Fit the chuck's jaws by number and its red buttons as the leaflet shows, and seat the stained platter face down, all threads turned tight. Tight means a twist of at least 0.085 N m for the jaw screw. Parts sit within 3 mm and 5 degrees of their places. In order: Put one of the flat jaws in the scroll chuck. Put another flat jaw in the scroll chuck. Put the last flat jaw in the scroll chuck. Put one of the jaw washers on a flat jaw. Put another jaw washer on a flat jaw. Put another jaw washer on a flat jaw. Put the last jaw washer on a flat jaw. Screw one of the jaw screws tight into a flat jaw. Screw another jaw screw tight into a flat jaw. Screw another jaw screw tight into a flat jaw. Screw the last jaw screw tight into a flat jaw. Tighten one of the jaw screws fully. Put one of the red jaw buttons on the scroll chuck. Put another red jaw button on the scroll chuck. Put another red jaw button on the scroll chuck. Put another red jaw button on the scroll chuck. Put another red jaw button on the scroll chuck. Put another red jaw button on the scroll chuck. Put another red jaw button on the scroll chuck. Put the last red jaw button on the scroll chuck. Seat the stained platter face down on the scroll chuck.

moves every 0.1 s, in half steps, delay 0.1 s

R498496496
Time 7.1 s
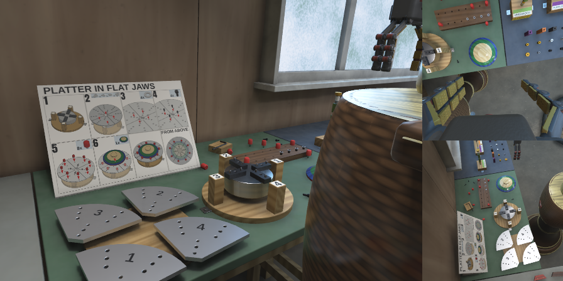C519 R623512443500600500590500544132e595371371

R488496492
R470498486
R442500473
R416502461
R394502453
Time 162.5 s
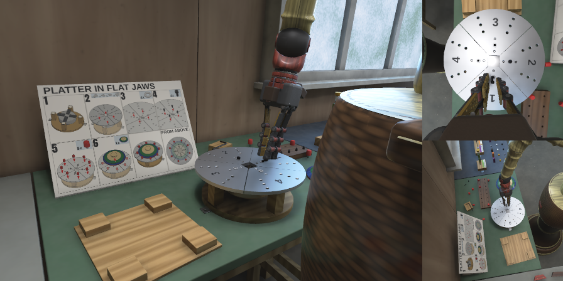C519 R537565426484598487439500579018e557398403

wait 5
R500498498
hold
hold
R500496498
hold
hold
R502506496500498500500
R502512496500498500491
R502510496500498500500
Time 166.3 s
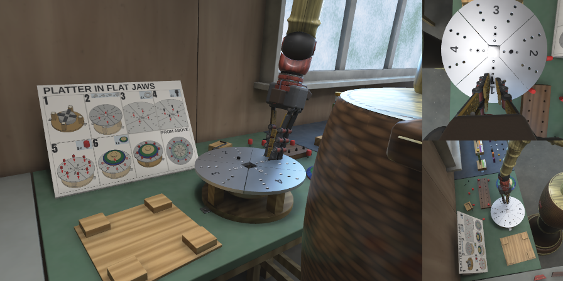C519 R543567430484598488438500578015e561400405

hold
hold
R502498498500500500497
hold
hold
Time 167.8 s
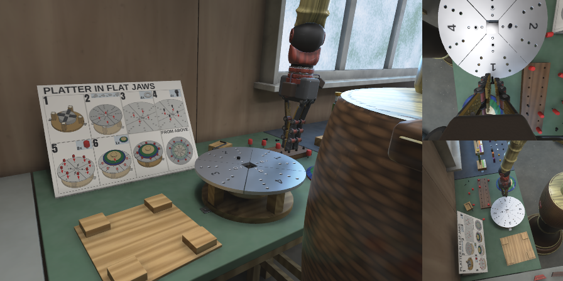C519 R556563438496600497444500583009e565395404

R502516498
hold
hold
hold
hold
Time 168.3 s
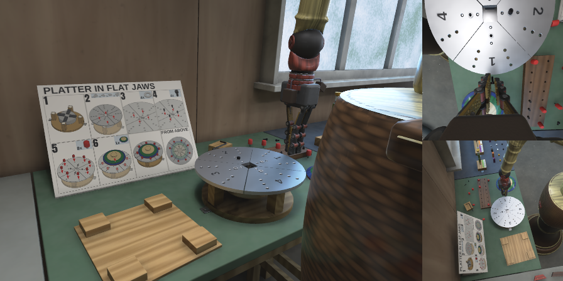C519 R558566440499600500445500584009e564398406

hold
hold
hold
R500504500500500498500
R500510500
R498510498
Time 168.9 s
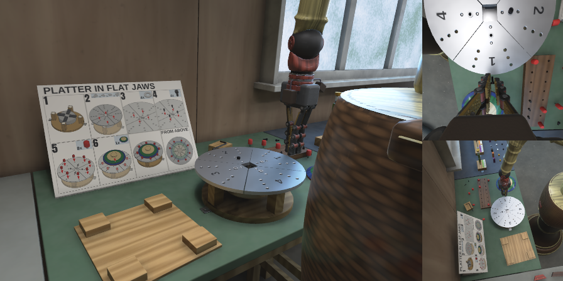C519 R558567440500600500445500584009e564398406

R494502494
R494494494
R496492494
R496488494
R496488494
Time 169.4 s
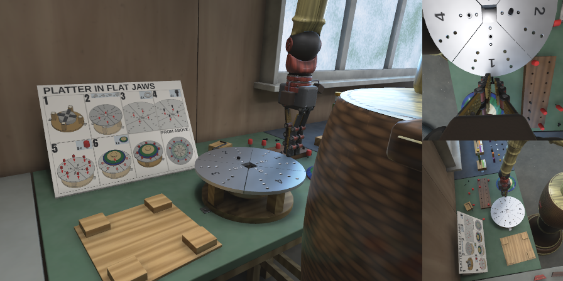C519 R557567439500600500446500584009e563399406

R494488492
R492490492
R490492492
R490494492
R490498492
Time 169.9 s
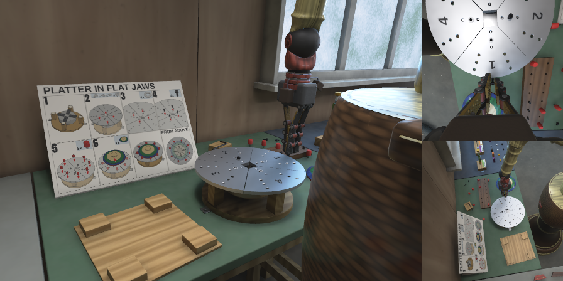C519 R556565438501600500445500584008e562397405

R490498492
hold
hold
R500498496
hold
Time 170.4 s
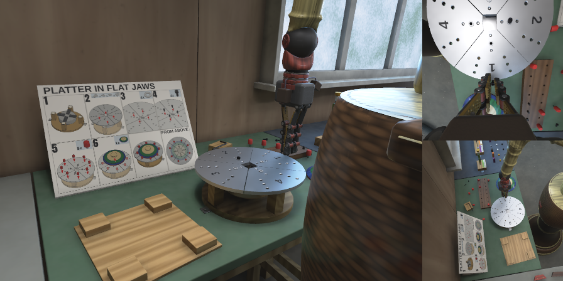C519 R554565438501600500445500584008e561397404

hold
R500480498
R498462496
R482448488
R460454470
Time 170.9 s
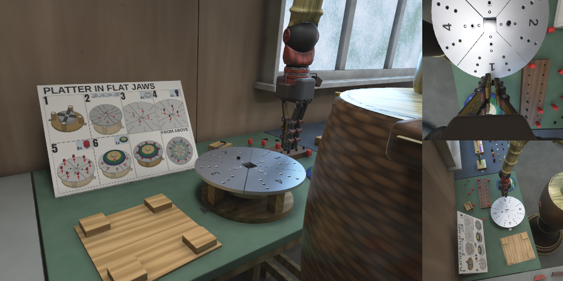C519 R554561437500600500446500584008e561394402

R434470455
R419488443
R421498445
R434500453
R460504472
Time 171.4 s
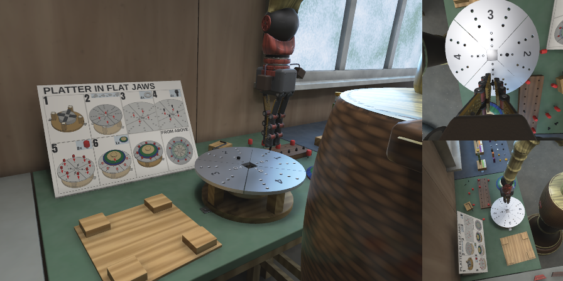C519 R537556426501600500445500584008e551389394

R482508486
R498508496
hold
hold
R502496498500500502500
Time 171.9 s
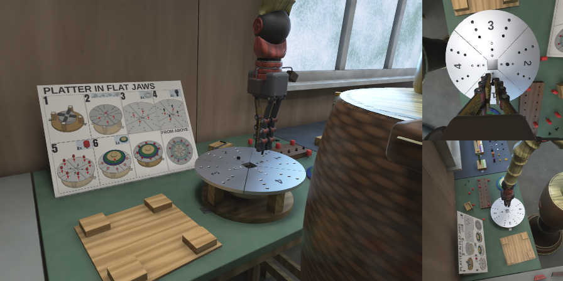C519 R533558423500600500446500584008e546390393

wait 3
R502498500
hold
R502498500
R504498500
hold
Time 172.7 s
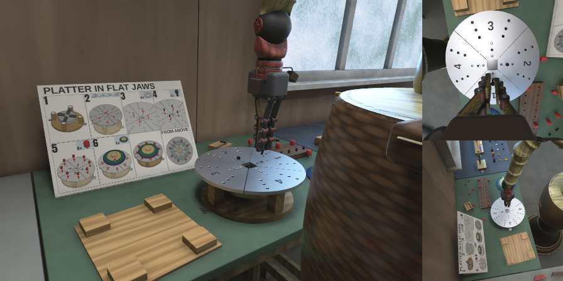C519 R533558423500600500446500584008e547390393

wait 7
R502496498
hold
hold
hold
R504508500
R504518502
R504522502
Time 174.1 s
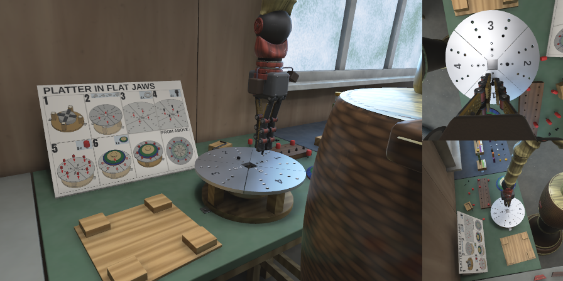C519 R533559424500600500446500584008e547390393

R502514502
R504506498
hold
hold
hold
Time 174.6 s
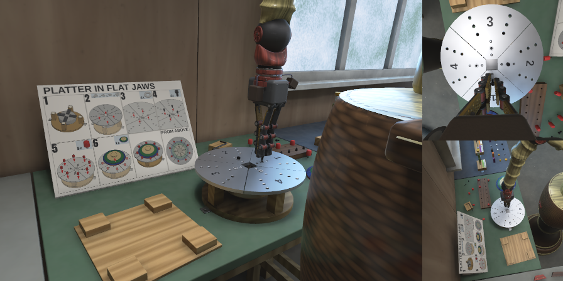C519 R533563424500600500446500584008e546393396

hold
R502504500
R502508498
R502508498
R502502498
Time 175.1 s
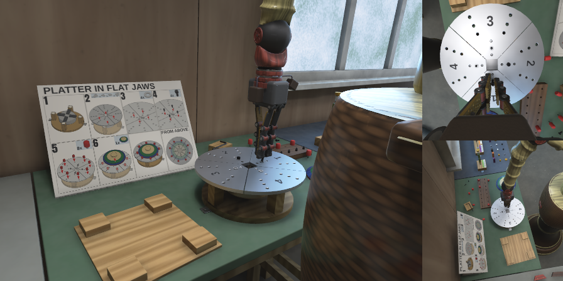C519 R534564424500600500446500584008e546394396

hold
hold
R500502498
R500508496500500500505
R500508496
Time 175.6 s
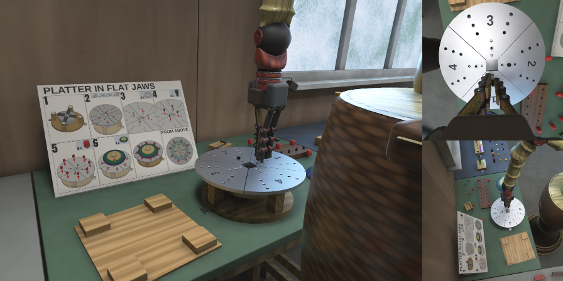C519 R533565424500600500446500584008e545395397

hold
R504500498
hold
hold
hold
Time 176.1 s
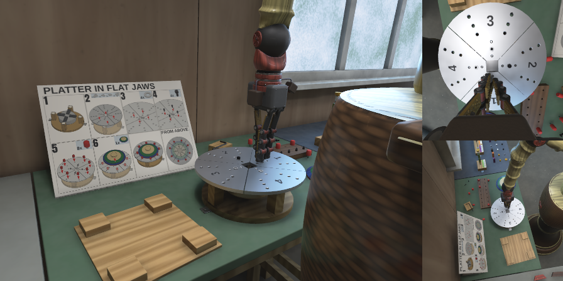C519 R533565424500600500446500584012e545395397

hold
hold
R502506494
R502510490
R510510492
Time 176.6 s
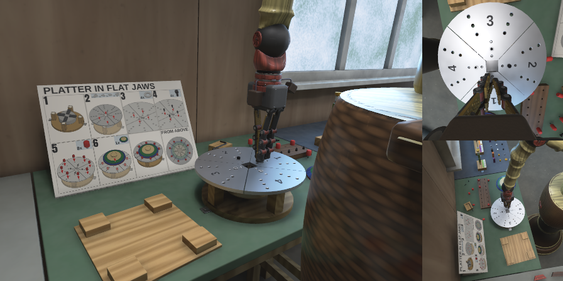C519 R533565424500600500446500584012e545395397

R520510496
R528510504
R532510512
R522510516
R506510514
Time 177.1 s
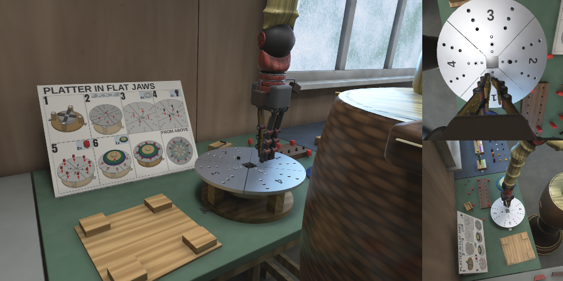C519 R536566425499600500445499584012e547396398

R490508504
R480504494
R474502488
R470502482
R482502482
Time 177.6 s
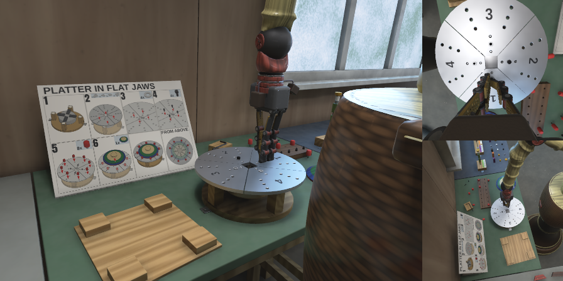C519 R534566425500600500446500584011e546397399

R496500478
R510500488
R522500496
R528502508
R528502514
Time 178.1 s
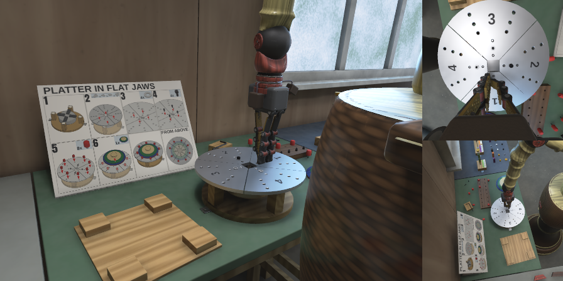C519 R534566423500600500445500584011e545396398

R516502518
R500500516
R486500506
R478500496
R474500490
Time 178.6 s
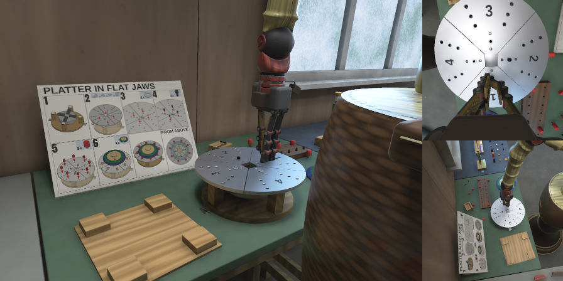C519 R536567426500600499446501584012e547397399

R474500486
R484500482
R496500480
R510500488
R522500496
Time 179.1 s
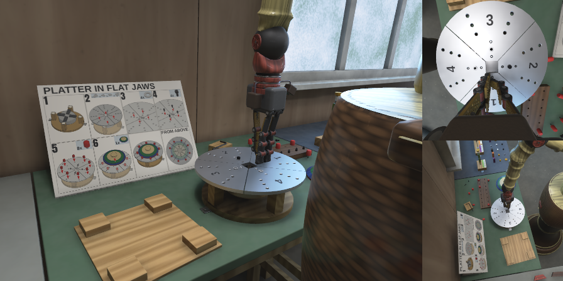C519 R533567423500600500446500584011e544397397

R528500506
R528500514
R516500518
R500500516
R484500506
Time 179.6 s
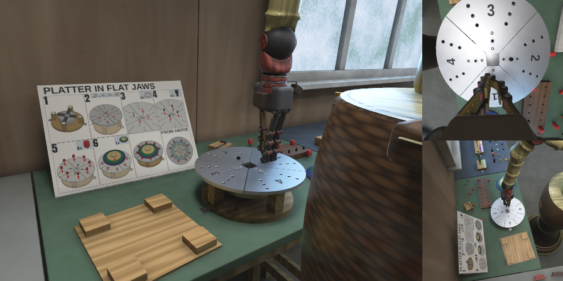C519 R537567426500600500446500584011e548397399

R476500498
R474500490
R474498486
R484500482
R496500480
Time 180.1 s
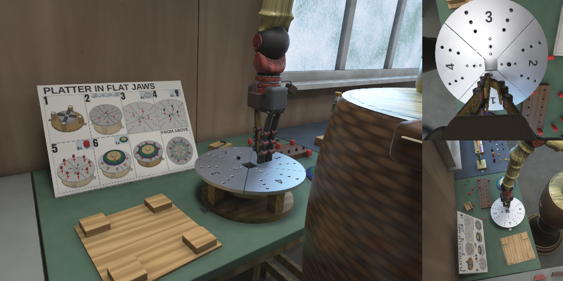C519 R534567424501600499446501584012e545397398

R510500488
R522500498
R528500506
R528500514
R516500518
